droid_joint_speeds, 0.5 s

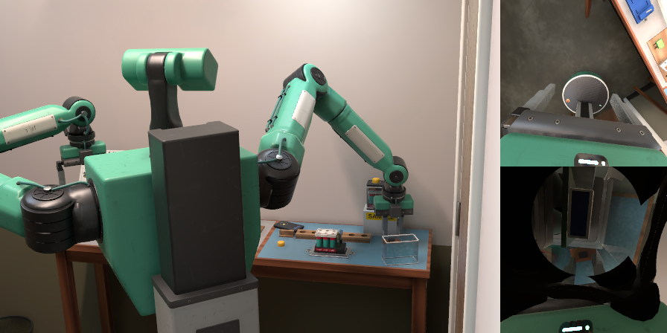R joints 121 35 121 97 72 43 85, 306 -753 30, 13 -6 -99, -42 -91 0, 30. L joints 103 36 -82 117 -74 99 -97, 463 107 280, 0 0 -100, 0 -100 0, 110. Torso joints 529. Camera -1248 378 806, 88 -38 -28, -41 -91 -5

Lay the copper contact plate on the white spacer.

[-0.03, 0.03, 0.04, -0.02, 0.02, -0.03, -0.02, 0.72, 0.00, 0.00, 0.00, 0.00, 0.00, 0.00, 0.00, 0.00, 0.000]
